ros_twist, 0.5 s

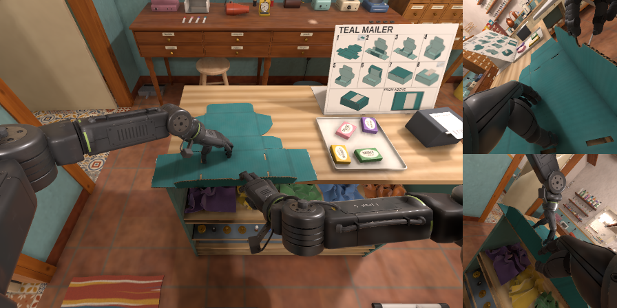R 386 -46 880, 23 11 -97, 87 42 26, 31, tips 14 47 100, 17 78 107, 5 103 97, -10 98 97, -26 76 91. L 557 45 845, 1 1 -100, -34 94 1, 65, tips 13 -1 105, 17 -78 105, 4 -78 105, -11 -79 102, -23 -80 90. Base. Head 0 50. Camera 128 0 1376, 64 0 -77, 0 -100 0

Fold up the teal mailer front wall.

right_twist: {linear: {x: 0.000, y: 0.000, z: 0.000}, angular: {x: 0.00, y: 0.00, z: 0.00}}
right_gripper: {position: 0.000}
right_thumb: {thumb_x: 0.007, thumb_y: 0.021, thumb_z: -0.015}
right_index: {index_x: -0.001, index_y: -0.037, index_z: -0.008}
right_middle: {middle_x: 0.000, middle_y: -0.024, middle_z: 0.007}
right_ring: {ring_x: 0.000, ring_y: -0.011, ring_z: 0.005}
right_little: {little_x: 0.000, little_y: -0.003, little_z: 0.002}
left_twist: {linear: {x: 0.000, y: 0.000, z: 0.000}, angular: {x: 0.00, y: 0.00, z: 0.00}}
left_gripper: {position: 0.062}
left_thumb: {thumb_x: 0.000, thumb_y: 0.000, thumb_z: 0.000}
left_index: {index_x: 0.000, index_y: 0.000, index_z: 0.000}
left_middle: {middle_x: -0.002, middle_y: 0.000, middle_z: 0.000}
left_ring: {ring_x: 0.000, ring_y: 0.000, ring_z: 0.000}
left_little: {little_x: 0.000, little_y: 0.000, little_z: 0.000}
cmd_vel: {linear: {x: 0.000, y: 0.000}, angular: {z: 0.000}}
head: {pan: 0.00, tilt: 0.00}
